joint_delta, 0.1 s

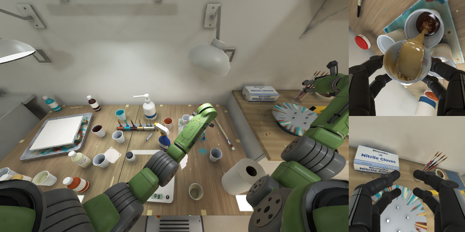R joints 50 36 62 25 46 -79 57, 626 -702 422, 79 -36 -50, -10 -88 47, 22, tips 18 -19 146, 18 19 146, -18 19 146, -18 -19 146. L joints -41 24 40 43 10 -101 35, 620 -148 136, 52 3 -85, -71 57 -41, 49, tips 18 33 146, 18 -32 147, -18 -30 146, -18 30 146. Torso joints 656. Base. Head 0 48. Camera 113 -4 751, 67 0 -75, 0 -100 0

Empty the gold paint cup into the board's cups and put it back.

R500500500500500500500499t500500500i500500500m500500500r500500500 L501500502500505497501485t500497500i500505499m500502500r500497500 B500500500
